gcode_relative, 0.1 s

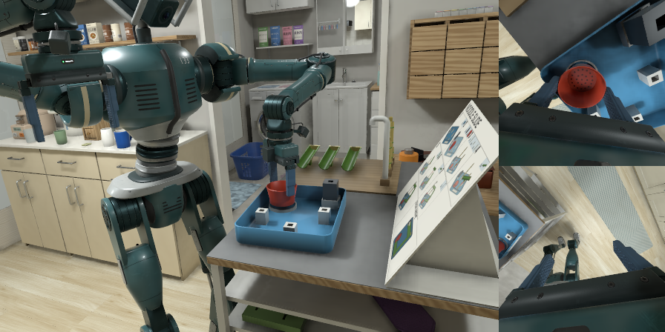R 369 -299 318, 0 0 -100, 0 -100 0, 110. L 363 168 68, -1 -1 -100, 96 -27 -1, 80. Base. Camera 1027 -459 423, -75 59 -31, 64 77 -8

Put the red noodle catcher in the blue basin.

T2 G91 G1 X0.1 Y-0.4 Z-2.2 A0.0 B0.0 C0.0 S70.6
